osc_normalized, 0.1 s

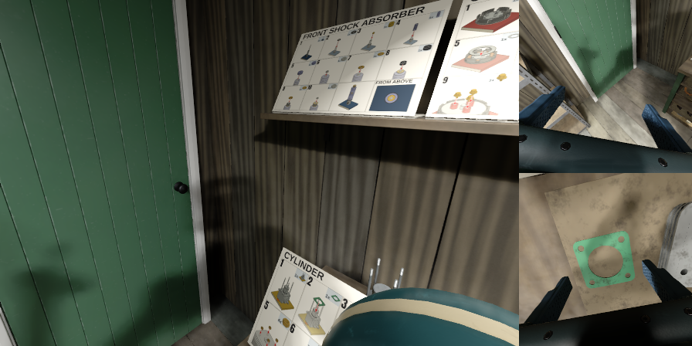R -122 -524 56, 0 0 -100, -6 -100 0, 100. L 418 265 499, 68 -51 -53, -73 -55 -41, 110. Base. Head -50 17. Camera 89 -71 694, 62 -73 -29, -76 -64 0

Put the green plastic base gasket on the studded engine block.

[0.007, -0.004, -0.028, 0.000, 0.000, 0.000, -0.82, 0.000, 0.000, 0.000, 0.000, 0.000, 0.000, -1.00, 0.000, 0.000, 0.000, 0.000, 0.000]
